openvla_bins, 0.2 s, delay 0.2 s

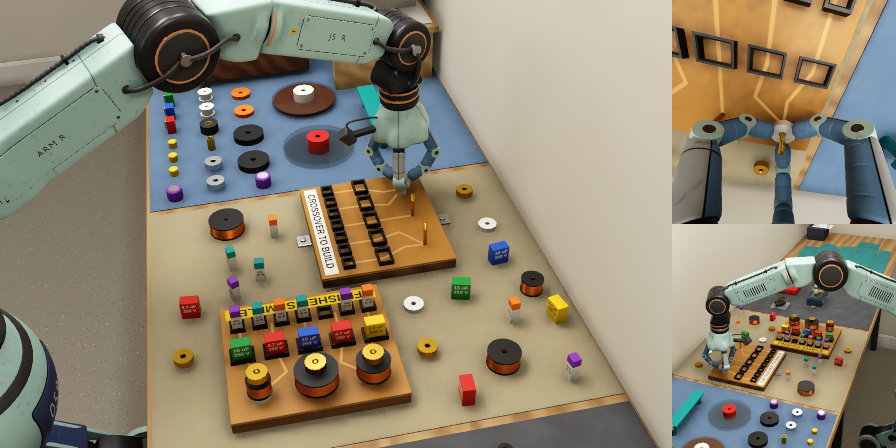R 109 -69 1312, 8 78 62, 14 -63 77, 22, tips 0 -21 132, 17 8 132, -15 7 132. Base. Camera 809, -5 -78 -63

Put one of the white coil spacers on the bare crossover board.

128 129 129 128 128 128 12 128 128 128 128 128 128 128 128 128 128 128 128
